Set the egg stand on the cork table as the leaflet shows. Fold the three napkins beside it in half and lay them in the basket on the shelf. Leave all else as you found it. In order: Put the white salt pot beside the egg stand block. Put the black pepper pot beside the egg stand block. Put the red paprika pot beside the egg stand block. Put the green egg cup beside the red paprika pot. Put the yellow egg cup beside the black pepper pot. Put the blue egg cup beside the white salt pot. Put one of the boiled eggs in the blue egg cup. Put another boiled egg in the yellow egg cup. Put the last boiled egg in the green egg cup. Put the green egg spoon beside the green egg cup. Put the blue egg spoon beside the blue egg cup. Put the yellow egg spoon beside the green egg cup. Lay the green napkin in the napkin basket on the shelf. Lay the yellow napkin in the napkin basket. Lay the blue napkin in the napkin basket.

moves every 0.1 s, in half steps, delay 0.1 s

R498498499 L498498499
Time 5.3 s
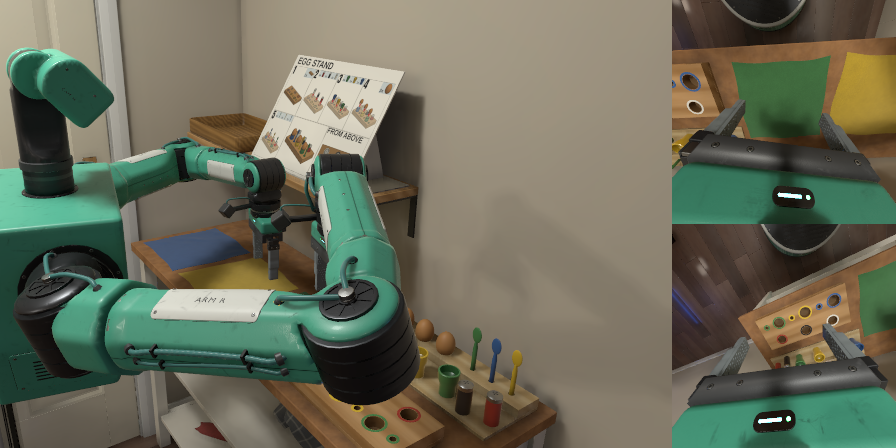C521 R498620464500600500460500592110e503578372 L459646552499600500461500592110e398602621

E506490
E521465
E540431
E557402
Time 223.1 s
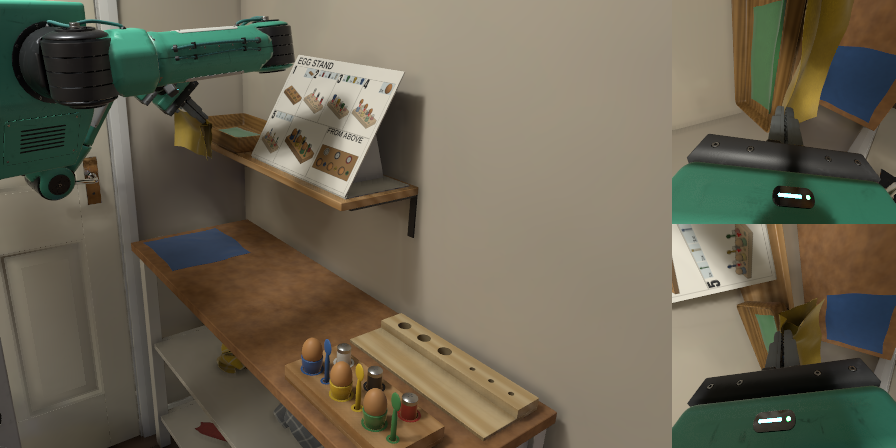C521 R410576636558570543444572458002e459522569 L384576672557570543444571458002e310615620

R520444561501498502500e487474506 L522444560500500500500
R538454560497498505500e501482496 L538454560497500505500
R550462556496498507500 L548460557496500507500
R551466554496500507500 L549466554496500507500
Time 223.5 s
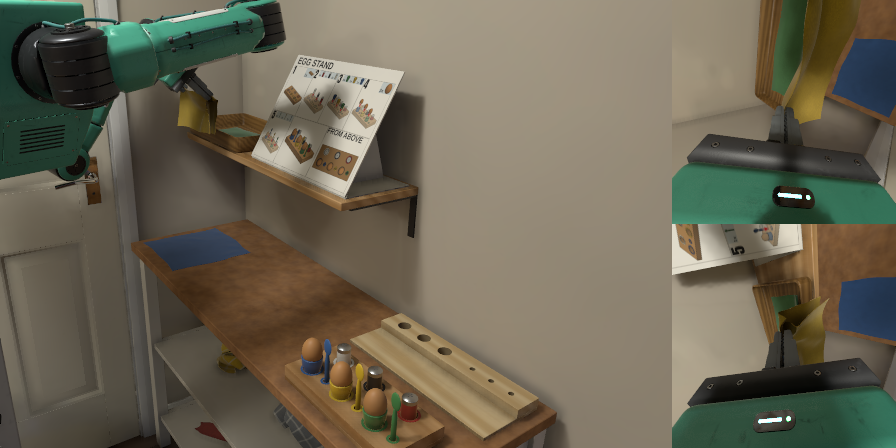C521 R413564650558570542444572458002e455514571 L388564686557570543444571458002e317604632

R548474549497500505500 L547474547495500506500
R543482540497500505500 L543484540497500505500
R541488532498500507500 L539490534498500507500
R540494530496498507500 L538494531496500507500
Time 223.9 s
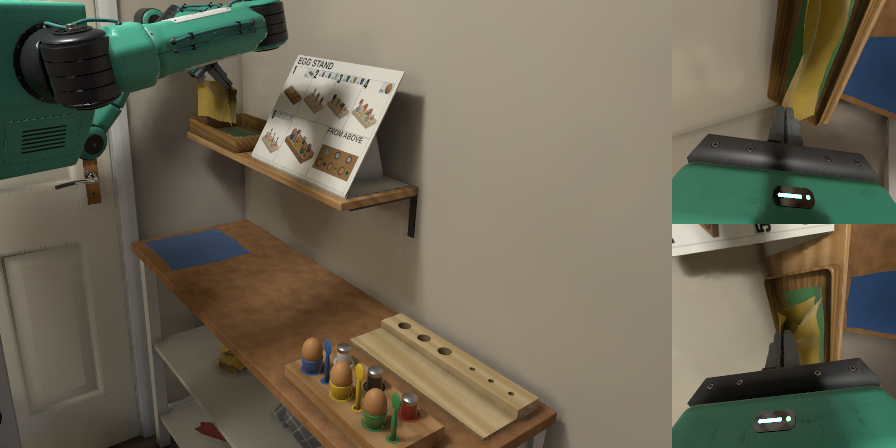C521 R424559662554574540440567455002e456513570 L398559698554574540440567455002e326592640

R542500529494498508500 L541498527494500508500
R541502527496500507500 L541502527494500508500
R541504527496500507500 L539504528496498507500
R541504526494500508500 L539504526496500507500
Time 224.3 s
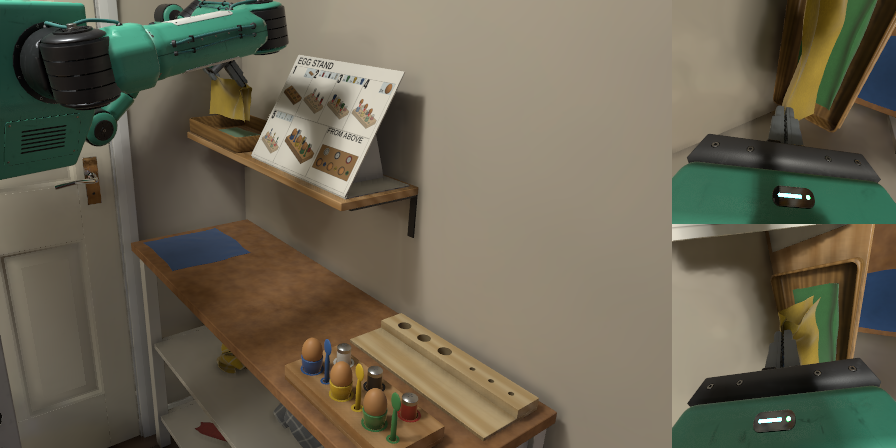C521 R433559669549579537437561453002e456515570 L408559705549580536436561453002e333583644

R541504526496500507500 L541504526493500506500
R539504526496500507500 L539502526493500506500
R537504527496500507500 L538502524496500507500
R534504523495500506500 L535502521498500507500
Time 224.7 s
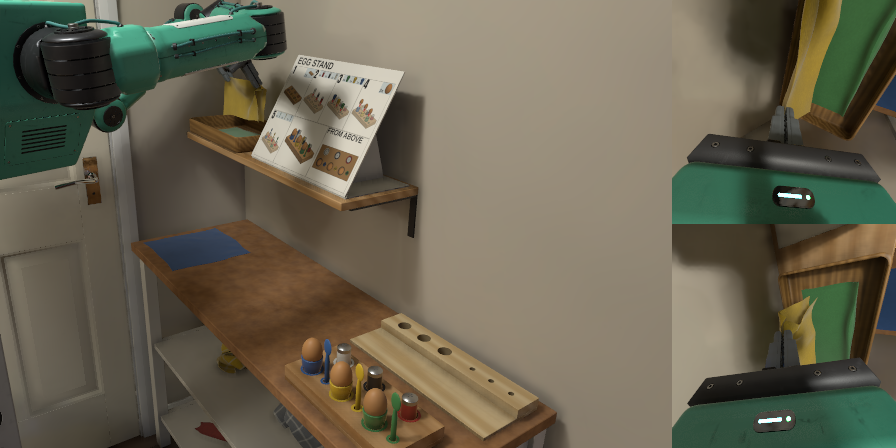C521 R442560676544584533433555450002e455518571 L417561712544584532433554450002e339574646

R527502515497500505500 L526502517497500505500
R519498509499500502500 L516500512
R509498504 L507498502
L501496498500500500500
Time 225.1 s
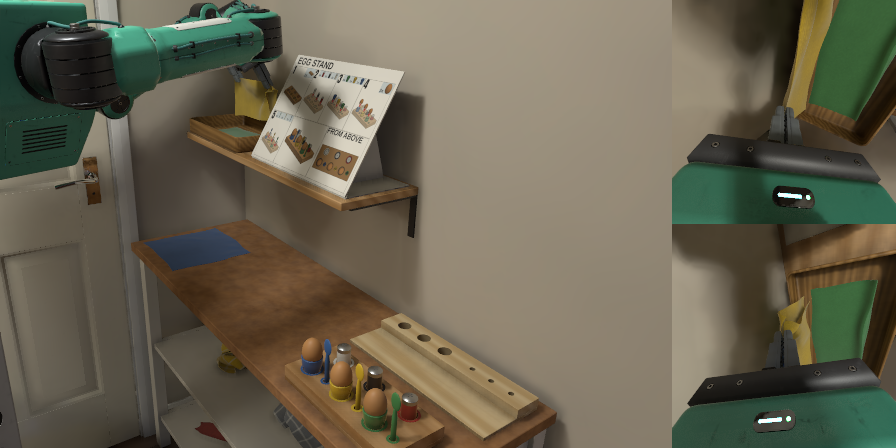C521 R449561681541586530431551448002e453519573 L423562717541586530431550449002e344566647

L499498496
hold
hold
hold
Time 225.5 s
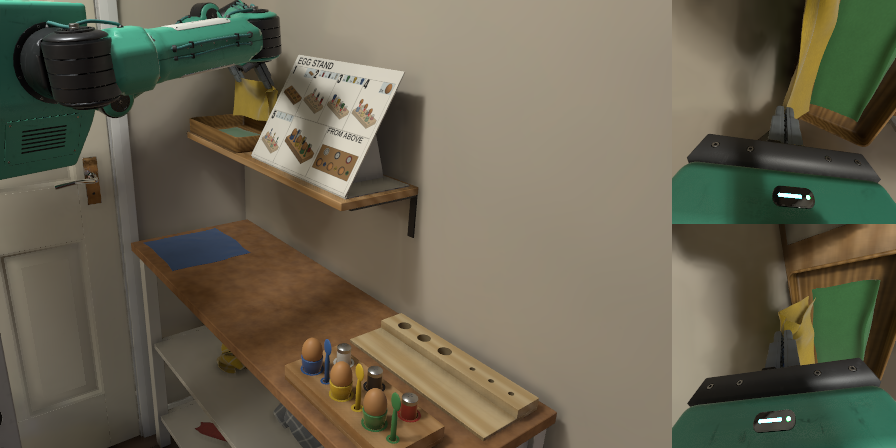C521 R449561681541586530431551448002e453519574 L423562717541586530431550448002e344565647

hold
hold
hold
hold
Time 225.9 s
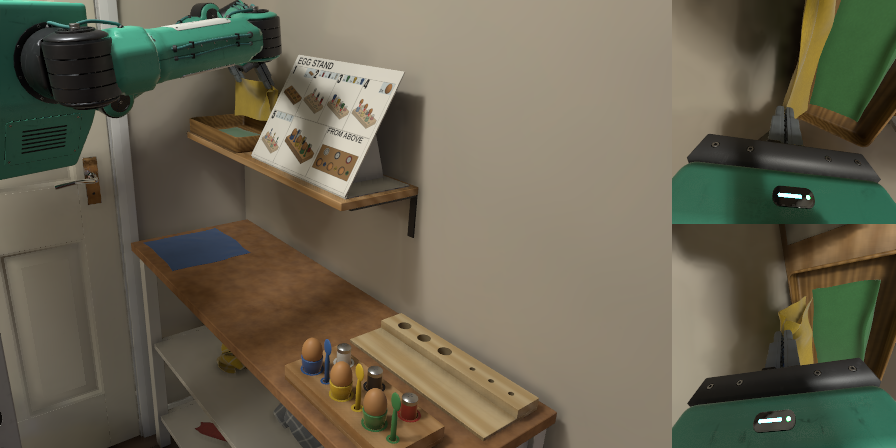C521 R449562681541586530431551448002e453519574 L423562717541586530431550448002e344565647

R498496494 L500496494
hold
hold
hold
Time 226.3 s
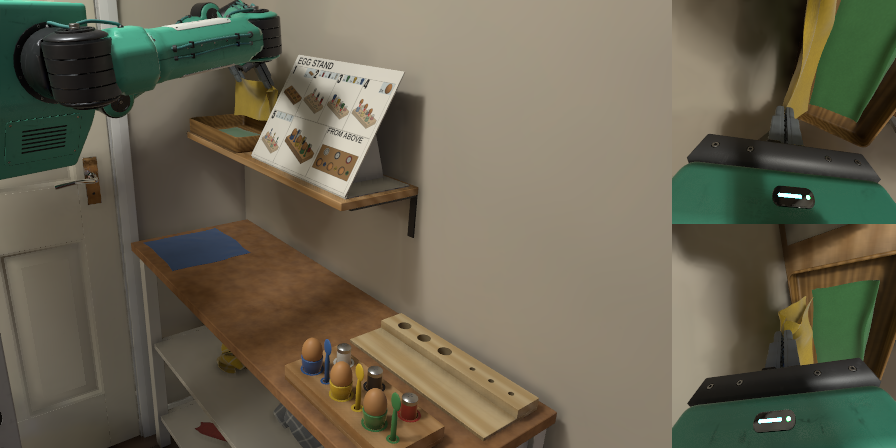C521 R449561681541586530431551448002e453519574 L424561716541586530431550448002e344565647

hold
hold
R504508499499500502500 L502508499499500502500
R509518502 L505518503
R511524503497500503500 L509522504499500502500
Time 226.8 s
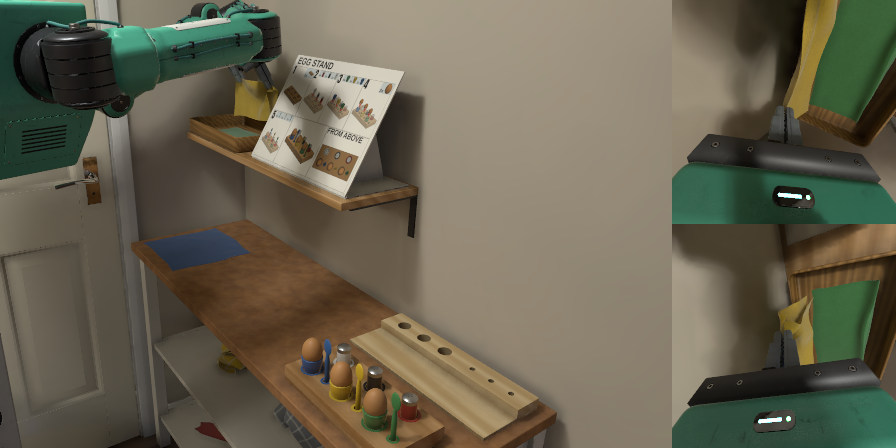C521 R449562681540587530431550448002e453520574 L424562717540587530430550448002e344565647

R511526503497500505500 L507524504497500503500
R506528500 L502524501
R501526496499500502500 L497524497499500502500
R493522490499500502500 L491522490
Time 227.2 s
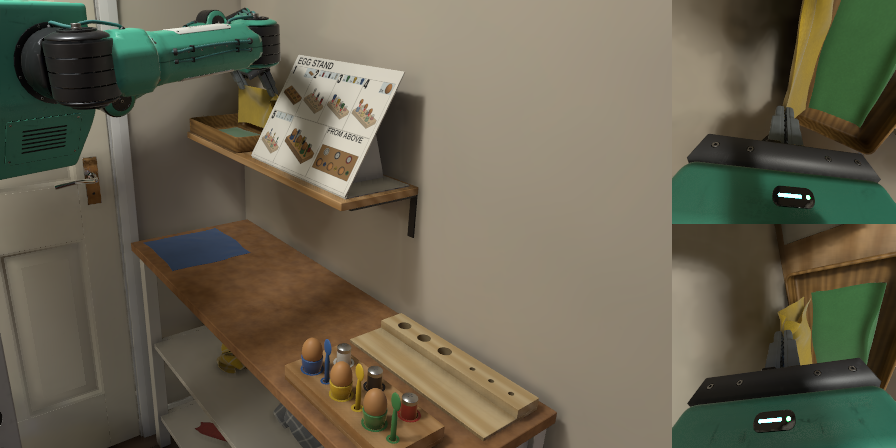C521 R451568682538588528429547447002e452523575 L426568718538588528429547447002e345565646

R485520486499500502500 L486520487499500502500
R483516484499500502500 L483518486499500502500
R483516484 L483516484499500502500
R483516484499500502500 L481516485499500502500e486514502
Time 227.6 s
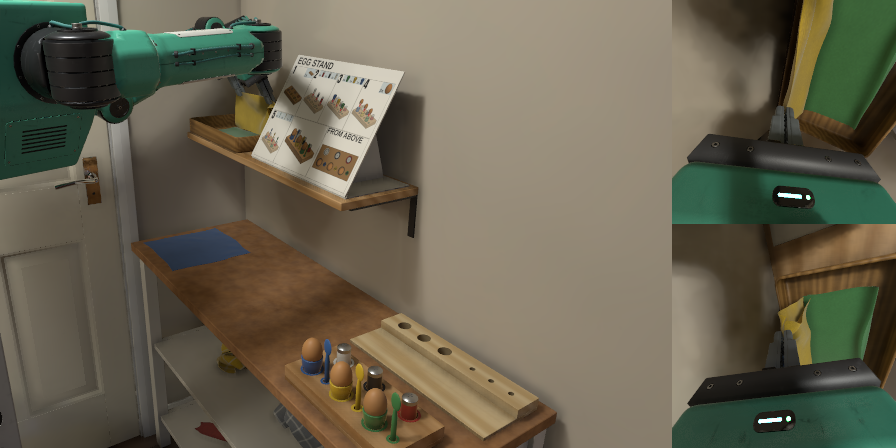C521 R449573680536589527429545447002e453526574 L423573716537589527429546447002e343569645

R483516486 L481516485
R483516486499500502500 L483516486499500502500
R483518484e499504502 L483516486
R483516484498500501500e498502501 L483518484
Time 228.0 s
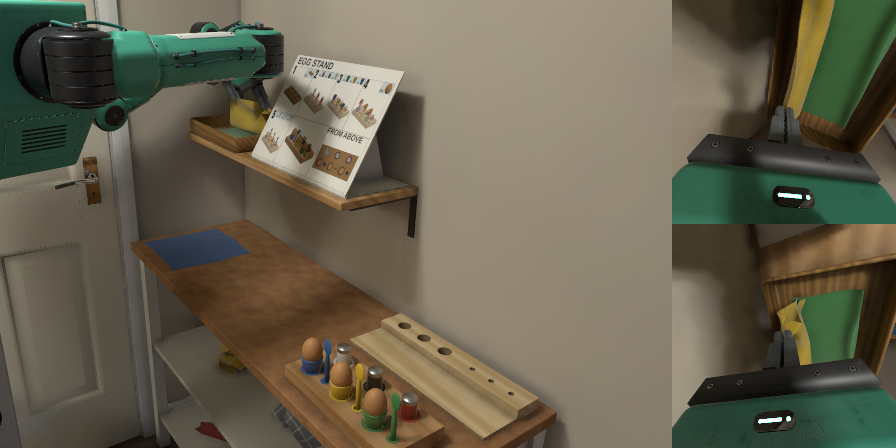C521 R445577677535590527428544446002e455528573 L420577714535590526428544447002e340574645

R483514484499500502500e497508505 L483516484498500501500
R481516485497500503500e497516503 L483516484497500503500
R483516486e499516502 L483516486
R483518486499500502500e499512502 L483518486
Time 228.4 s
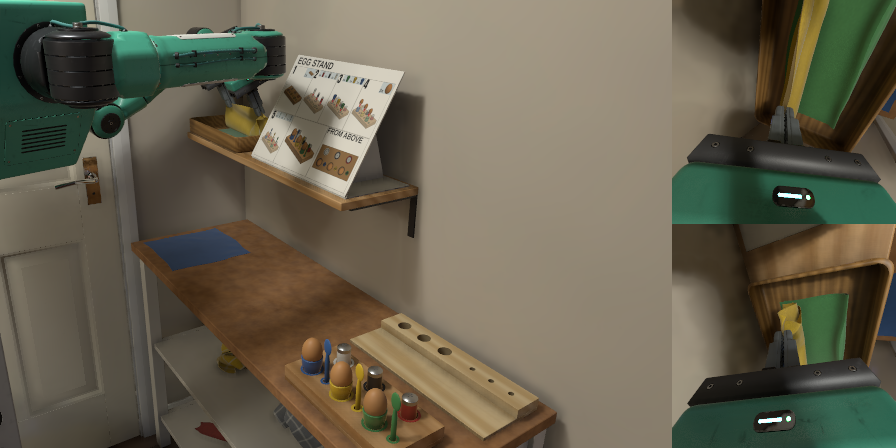C521 R442581675534591525427542446002e456529572 L416581711534590525427543446002e337579644

R483518484e500510500 L483516484499500502500
R481516485e499512502 L483516484
R481516485499500502500e498514501 L483516486
R485516486e498516501 L483514486499500502500
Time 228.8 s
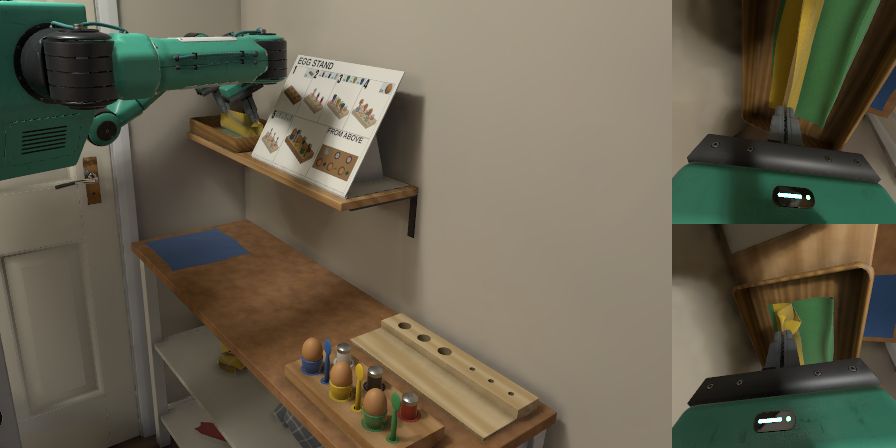C521 R438585672533591525427541446002e456531572 L412586708533591525427541446002e334584642

R485514486499500502500 L483514486
R485514486 L485514486
R485514486498500501500 L485516486499500502500
R486512487 L486512487
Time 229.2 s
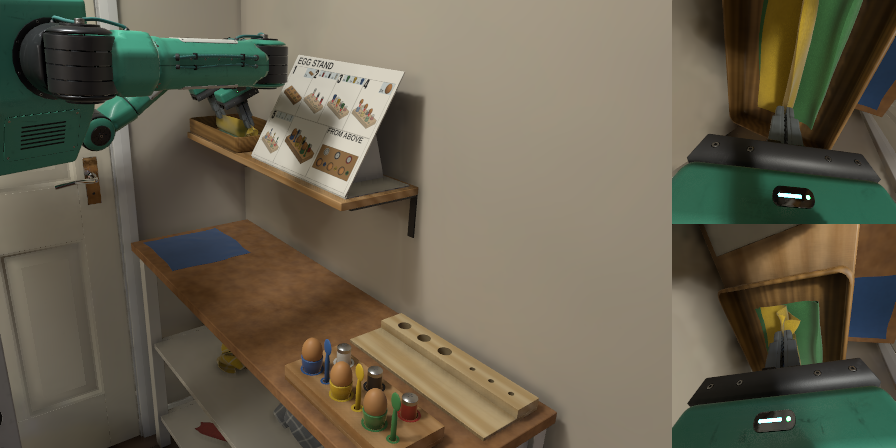C521 R435589669531592524426539445002e457534571 L409589706532592524426540445002e331587640

R486514487499500502500 L486514487498500501500
R486514487 L486512487498500501500
R485512486499500502500 L486510487499500502500
R485512486 L486512487
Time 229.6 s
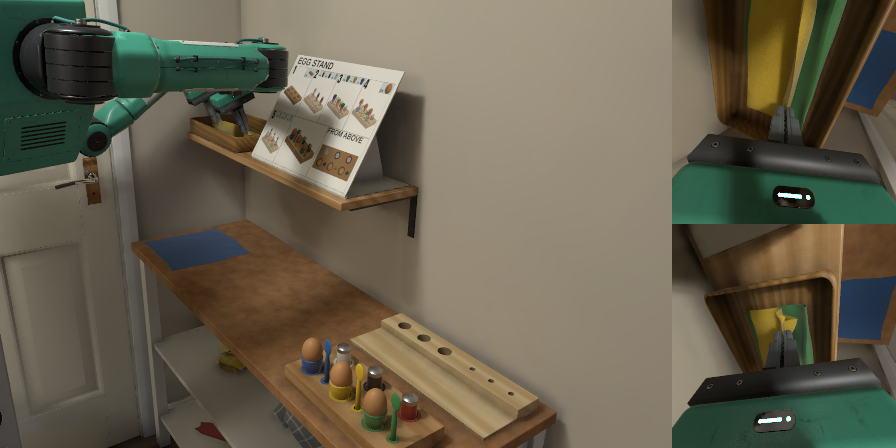C521 R432593667530592523426538445002e457536571 L406593703531592523426539445002e329591639

R488510489 L488510489499500502500
R492504494 L491504492
R497500497
hold
